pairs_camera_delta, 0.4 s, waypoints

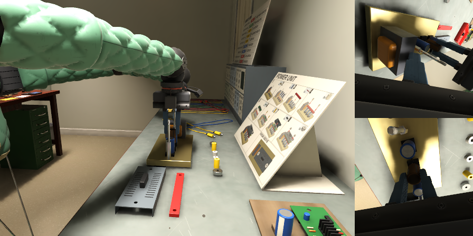R -17 37 747, -1 97 24, 100 3 -9, 24. L -5 -2 864, -8 83 -55, -6 -56 -83, 0. Camera 1107, 1 -97 -24

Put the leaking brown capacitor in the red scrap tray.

R: position x=+2 y=-53 z=-14 rotation rx=-0.1 ry=+0.7 rz=+0.1 grip=-24 | L: position x=+1 y=-8 z=+0 rotation rx=+0.8 ry=+0.0 rz=+0.0 grip=+1
